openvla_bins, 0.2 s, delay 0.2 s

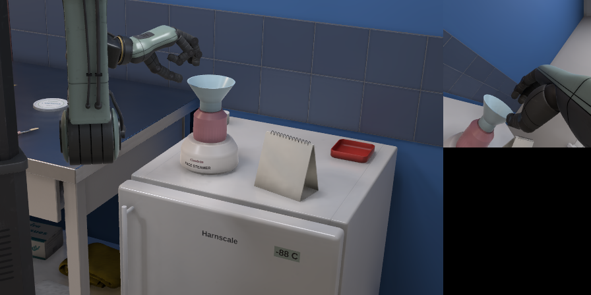R -88 -188 1700, 59 54 60, 63 -77 8, 34, tips 20 29 149, 31 83 150, 8 83 150, -13 48 80. Base. Camera 731, 3 -93 -37

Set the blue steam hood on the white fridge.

128 128 129 128 128 128 74 128 129 128 128 128 128 128 128 128 128 128 128 128 128 128
